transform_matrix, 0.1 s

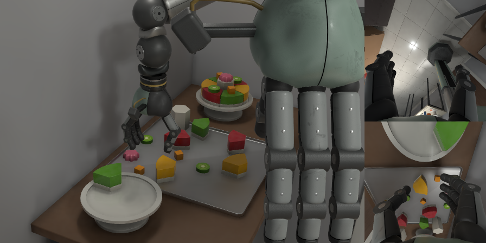R 526 -340 121, 0 0 -100, 91 -42 1, 62, tips 0 -41 145, 23 39 147, 0 39 146, -23 39 146. L 429 358 516, 0 0 -100, 0 -100 0, 126, tips 0 76 145, 23 -74 147, 0 -74 147, -23 -74 147. Base. Camera 542 699 741, -7 -88 -47, -100 6 4
right matrix: 0.424 0.906 0.005 0.526 0.906 -0.424 -0.002 -0.340 0.000 0.006 -1.000 0.121; gripper: 0.062; thumb: 0.000 -0.041 0.145; index: 0.023 0.039 0.147; middle: 0.000 0.039 0.146; ring: -0.023 0.039 0.146
left matrix: 1.000 -0.001 -0.001 0.429 -0.001 -1.000 -0.001 0.358 -0.001 0.001 -1.000 0.516; gripper: 0.126; thumb: 0.000 0.076 0.145; index: 0.023 -0.074 0.147; middle: 0.000 -0.074 0.147; ring: -0.023 -0.074 0.147
base: 0.000 0.000 0.000

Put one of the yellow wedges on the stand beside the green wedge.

right matrix: 0.277 0.961 -0.001 0.497 0.961 -0.277 0.007 -0.364 0.007 -0.003 -1.000 0.098; gripper: 0.063; index: 0.023 0.040 0.147; middle: 0.000 0.040 0.146
left matrix: 1.000 -0.001 0.000 0.430 -0.001 -1.000 0.000 0.358 0.000 0.000 -1.000 0.515
